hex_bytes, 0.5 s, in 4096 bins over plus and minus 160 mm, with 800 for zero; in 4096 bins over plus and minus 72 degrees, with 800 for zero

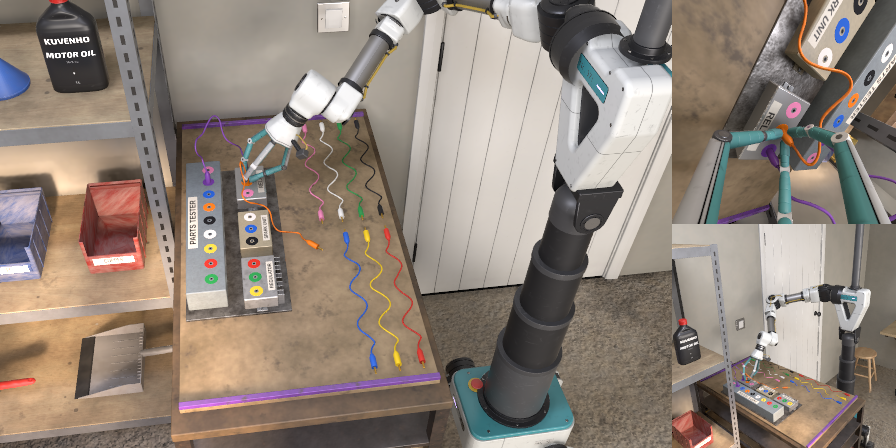R -198 1164 1355, -56 82 -8, -82 -57 -12, 8, tips 0 -9 196, 9 7 198, -9 7 198. Base. Camera 1229, 1 70 72, 100 -2 0

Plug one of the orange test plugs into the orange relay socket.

8038287D7800800800E0B8008008007FB7F37F58087F17FA800800800
